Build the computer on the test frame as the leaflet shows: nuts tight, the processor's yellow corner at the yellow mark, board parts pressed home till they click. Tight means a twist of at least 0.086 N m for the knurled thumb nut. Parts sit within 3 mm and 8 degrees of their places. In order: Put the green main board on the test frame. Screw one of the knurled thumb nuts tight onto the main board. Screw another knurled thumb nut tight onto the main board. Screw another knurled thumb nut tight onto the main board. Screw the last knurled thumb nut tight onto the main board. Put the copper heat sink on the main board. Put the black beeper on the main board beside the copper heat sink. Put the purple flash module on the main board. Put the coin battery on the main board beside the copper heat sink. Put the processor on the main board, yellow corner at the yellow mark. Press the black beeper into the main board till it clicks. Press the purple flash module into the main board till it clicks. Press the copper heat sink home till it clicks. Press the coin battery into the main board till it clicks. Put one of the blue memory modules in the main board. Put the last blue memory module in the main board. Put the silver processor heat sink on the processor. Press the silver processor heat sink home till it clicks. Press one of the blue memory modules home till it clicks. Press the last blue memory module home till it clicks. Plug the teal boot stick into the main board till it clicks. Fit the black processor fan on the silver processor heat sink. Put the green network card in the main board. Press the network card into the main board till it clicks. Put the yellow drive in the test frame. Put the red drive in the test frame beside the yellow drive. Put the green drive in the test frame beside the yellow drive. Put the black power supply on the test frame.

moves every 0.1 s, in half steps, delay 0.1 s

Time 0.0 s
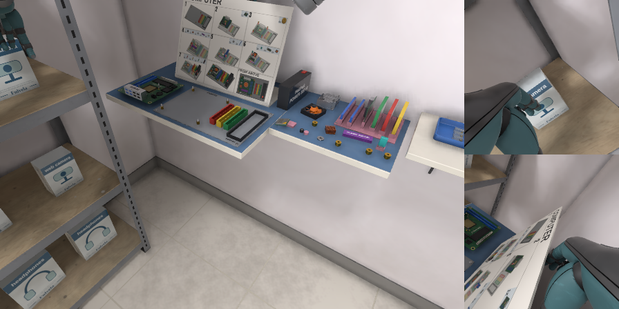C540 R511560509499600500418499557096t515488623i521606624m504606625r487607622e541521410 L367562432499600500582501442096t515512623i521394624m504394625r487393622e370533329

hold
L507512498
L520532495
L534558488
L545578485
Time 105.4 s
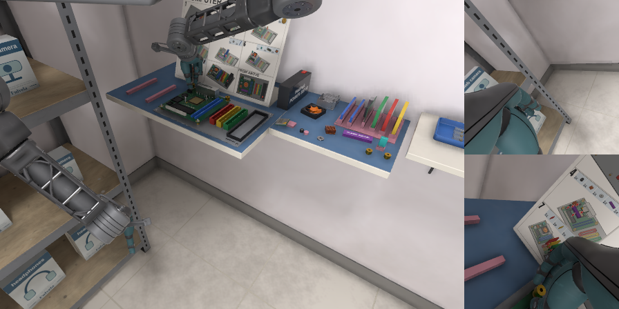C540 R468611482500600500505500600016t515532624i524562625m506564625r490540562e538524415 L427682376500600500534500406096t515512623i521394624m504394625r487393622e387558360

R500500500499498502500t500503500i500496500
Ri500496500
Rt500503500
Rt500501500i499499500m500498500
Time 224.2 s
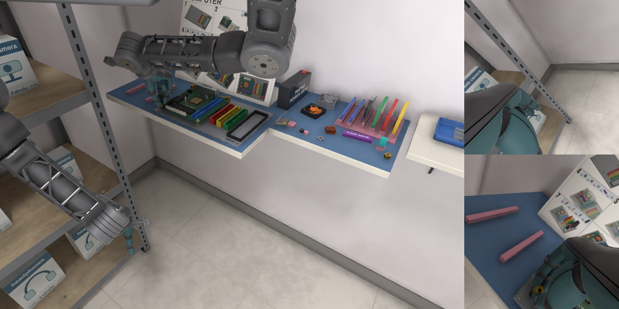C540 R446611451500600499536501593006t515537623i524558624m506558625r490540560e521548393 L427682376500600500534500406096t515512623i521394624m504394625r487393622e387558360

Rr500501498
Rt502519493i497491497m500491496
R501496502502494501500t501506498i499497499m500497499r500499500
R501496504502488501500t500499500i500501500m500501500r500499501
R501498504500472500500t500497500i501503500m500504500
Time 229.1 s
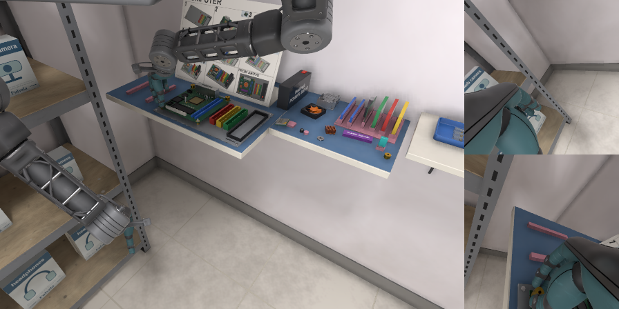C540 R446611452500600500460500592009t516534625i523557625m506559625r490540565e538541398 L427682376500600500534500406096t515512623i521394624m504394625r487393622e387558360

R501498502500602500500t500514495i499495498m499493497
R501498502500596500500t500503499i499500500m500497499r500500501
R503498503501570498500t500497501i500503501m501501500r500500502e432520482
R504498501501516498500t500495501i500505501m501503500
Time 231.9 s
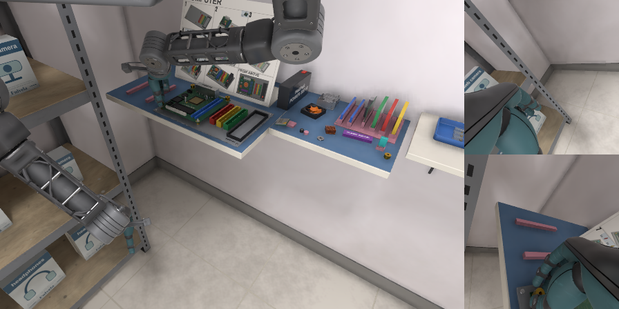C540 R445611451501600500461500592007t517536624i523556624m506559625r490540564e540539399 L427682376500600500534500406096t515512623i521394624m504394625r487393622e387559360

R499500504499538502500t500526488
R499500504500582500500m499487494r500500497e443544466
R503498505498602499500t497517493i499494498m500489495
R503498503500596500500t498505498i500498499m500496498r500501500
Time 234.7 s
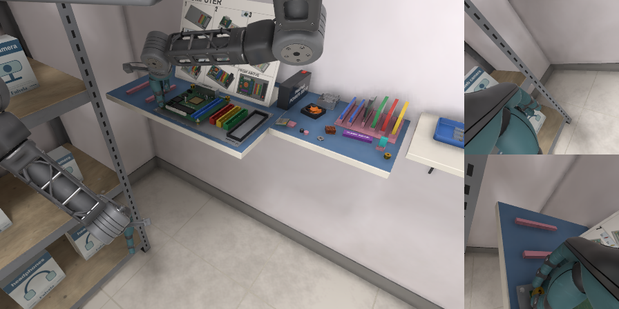C540 R446611451499600500491500600007t515536624i523557624m506558625r490541563e530546393 L427682376500600500534500406096t515512623i521394624m504394625r487393622e387558360

R499496502501572498500t500501499i500503500m500502500r500500502e430522482
R501498502501518498500t500494501i500506501m501505501r500500503
R501498504501462498500t500493501i501505501
R501500502500418500500t500494501m500504500e576470526
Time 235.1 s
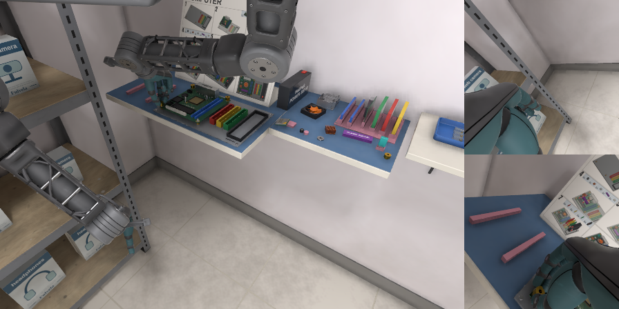C540 R445611452500600500523500597014t515533624i523561625m506562625r490541565e525548392 L427682376499600500534500406096t515512623i521394624m504394625r487393622e387558360

R501502498500398500500t500504500i500496500m500495500
R501502498501406502500m500495500e575452538
R499500498499430502500t500506500i500494500
R500500500499484502500t500503499i500499499m500500499
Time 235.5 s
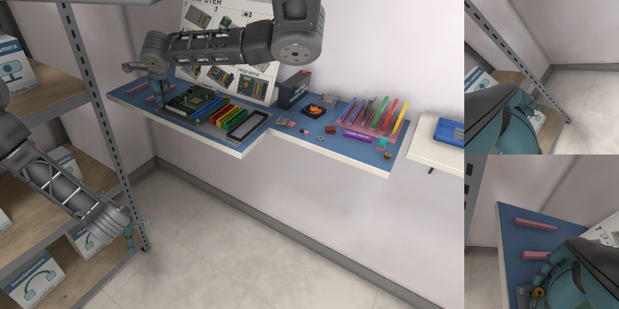C540 R446611452500600500461500592011t515533625i524559625m506560626r490541566e539539399 L427682376500600500534500406096t515512623i521394624m504394625r487393622e387558360

R499500502499536502500t501513496i499496498m499495497r500500498
R498500499500580500500t502523491i498492496m499491495r500500497e441544464
R499498502500602500500t502520492r500500498
R499496504500596500500t501505499i500498500m500498500r500500501e413536471
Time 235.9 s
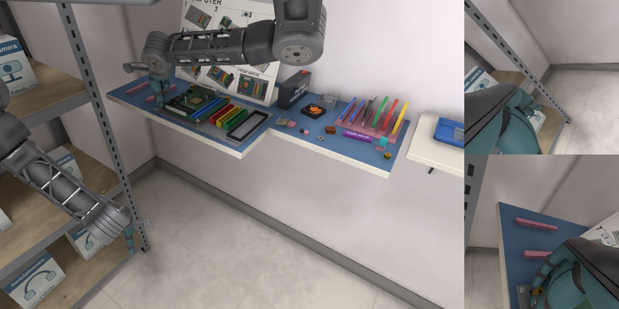C540 R446612451500600500491500600007t515536624i523557624m506558624r490541564e530547393 L427682376500600500534500406096t515512623i521394624m504394625r487393622e387558360

R499496502501572498500t500496501i501502501m501502501r500500502
R501496502501518498500t500494501i500504501m501504501r500500502
R499500502500462500500t500495500i500504500m501504500
R502502501500418500500e578472527
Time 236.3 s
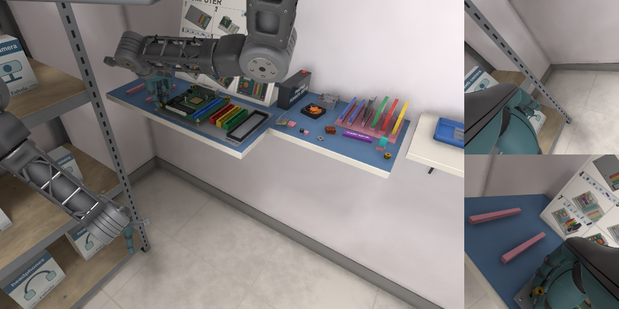C540 R445611452500600500523500597014t515532625i524560625m507561625r490541565e525548391 L427682376499600500534500406096t515512623i521394624m504394625r487393622e387558360

R501502498500398500500t500506500i500496500m500495500
R501500498502406501500t501510498i500497499m499496499e576452541
R499500498501430502500t500505500i500497500m499496500
R500500500499484502500t500507498i499498500m500498499
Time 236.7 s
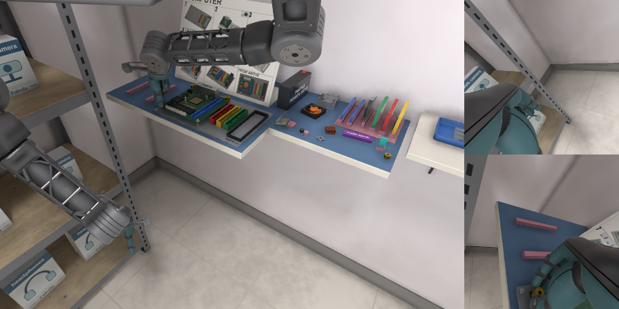C540 R446611451500600501461500592010t516534624i524558625m506560625r490541566e540540399 L427682376500600500534500406096t515512623i521394624m504394625r487393622e387559360

R499498502498536501500t501516494i499494498m500493497r500500498
R498500501498580499500t502527488i498489495m499489494r500500497e441542466
R499498504500602500500t502526488i498489495m499488494
R501498504502596499500t501525489m499487493r500500497
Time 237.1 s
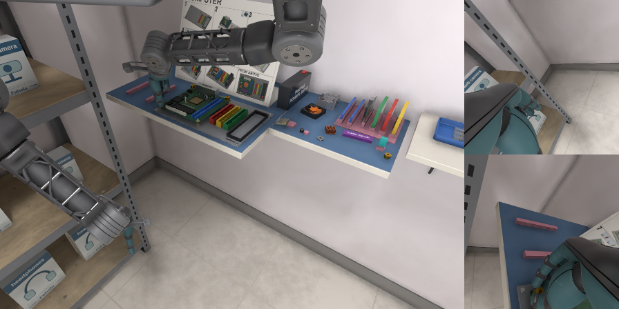C540 R445611451500600499491501600005t517537623i523555624m506559625r490541563e529547393 L427682376500600500534500406096t515512623i521394624m504394625r487393622e387558360

R503498503501574498500i498492497m500486493r500500497e428520481
R506498502501542498500t499522490
Rm500485493r500500497
Rt500521491i499494498m499487494
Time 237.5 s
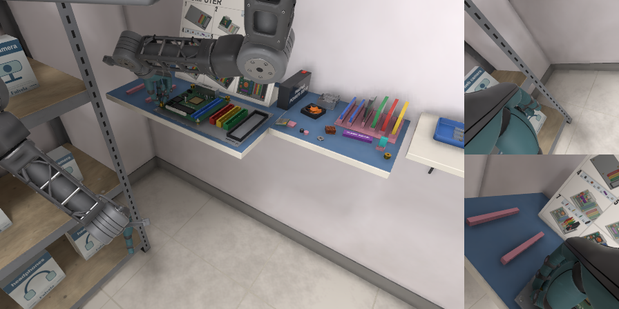C540 R445610452499600500536500593000t518541622i522552623m506559625r490541560e520550390 L427682376499600500534500406096t515512623i521394624m504394625r487393622e387558360

Rr500501497
Rt500520491m499488494
Rt499513494i500498499m500492496r500500501
R505506497499492498500t498499499i501506501m501500499r500499505
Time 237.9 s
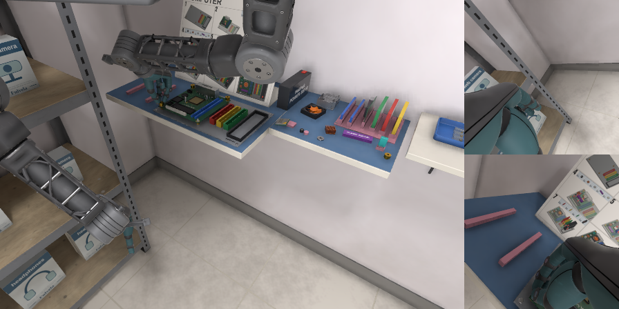C540 R445610452499600500536500593000t518542622i522552623m505558625r490542557e519550390 L427682376500600500534500406096t515512623i521394624m504394625r487393622e387558360

R505508497499470498500t497489502i501511502m501505500r500499508
R504508499500446500500t496487502i501510502m501506500
R502510499500426500500t496486503m500506501r500500504e573476521
R501508498500412500500t497497501i500497501m500497501e579464531
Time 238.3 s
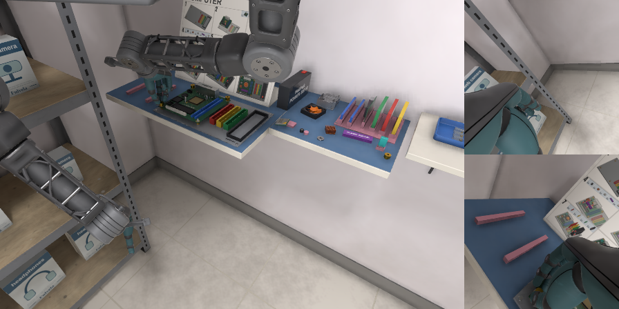C540 R446611452500600500512500599016t516532624i524562625m507563625r490540565e528547392 L427682376500600500534500406096t515512623i521394624m504394625r487393622e387558360

R499502498500410500500t499501500i500496500m500496500e573458536
R499500498499420502500t500503500i500495500m500495500
R499500498499450502500t501505499i500498499m500499499
R501500498499484502500t501513497i499495498m500496498r500500499
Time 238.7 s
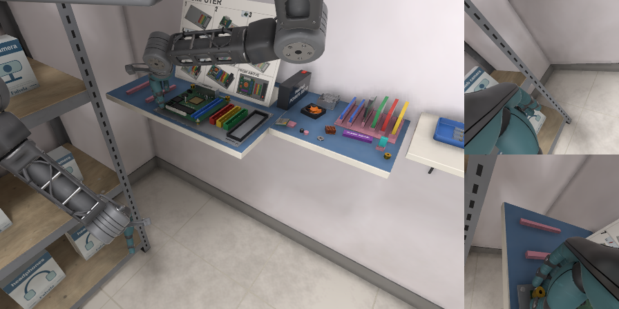C540 R446612452500600500456500590013t515531624i524558625m506560625r490540566e540540399 L427682376500600500534500406096t515512623i521394624m504394625r487393622e387558360

R499500498499526502500t500505500i500499500m500497500r500500501
R498500499500560500500t501507498i500497499m500497499r500500499e460534473
R498500501498590499500t502516494i499492497m499492497r500500497
R499500502500610500500t504526489i497487495m499487494e404544464
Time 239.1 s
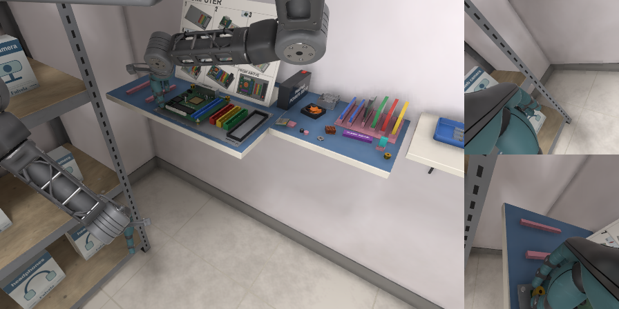C540 R446612452500600500480500598009t514534624i524557625m507559625r490540565e532546394 L427682376500600500534500406096t515512623i521394624m504394625r487393622e387559360

R500500500500620500500t504526489i497489496m499488494r500500497
R502498499501618498500i497488496m499488494r500500497e379518479
R501498496499604498500i498488495e397496506
R501498496501582498500i498486494r500500497e424482528
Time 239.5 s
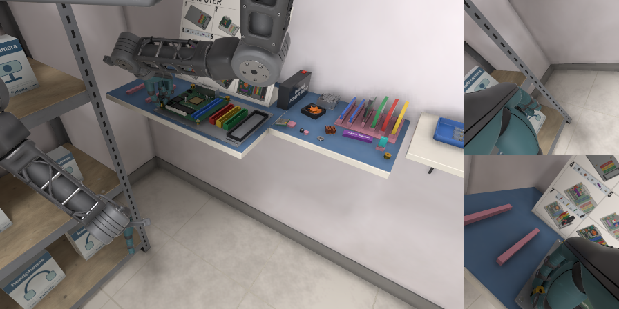C540 R446612452499600500559501581005t516537623i523557625m505557624r490540561e510550390 L427682376499600500534500406096t515512623i521394624m504394625r487393622e387558360

R501498496501548498500t501523490r500501497
hold
hold
R502498499498500499500t500523490r500501498
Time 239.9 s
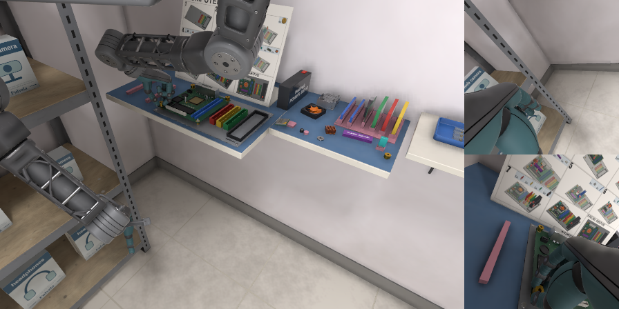C540 R446612452500600501580500560005t517537623i524556625m505556624r490541558e504548392 L427682376500600500534500406096t515512623i521394624m504394625r487393622e387558360

hold
hold
R502500499500494500500t500518493i497490496m500492496r500501499e510496509
R502500499500486500500t500506498i499496499m500497499r500500501e521494514
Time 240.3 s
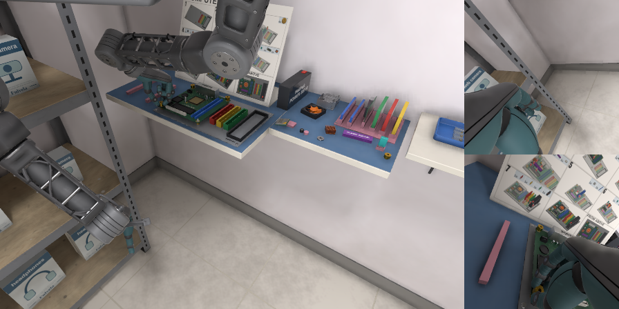C540 R446612452500600500580500560005t517537623i524556625m505556624r490542556e504548393 L427682376500600500534500406096t515512623i521394624m504394625r487393622e387558360

R502498499500464500500t500499500i500501500m500501500
R502496501500440500500t500497500i500503500m500503500
R499496502500412500500t499496500i500505500m500505500e592488520
R499498502500392500500
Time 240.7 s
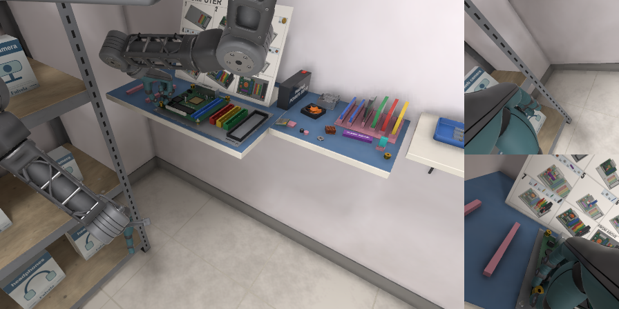C540 R446611452500600500558500581010t517534624i524559625m505558624r490542557e517546396 L427682376500600500534500406096t515512623i521394624m504394625r487393622e387558360

R500502500500384500500e611462533
R499504498498384501500t498504500i499495500m501497501r500498509
R498502499499396502500i499495500m501497501
R498500499499420502500m501497501e554454531
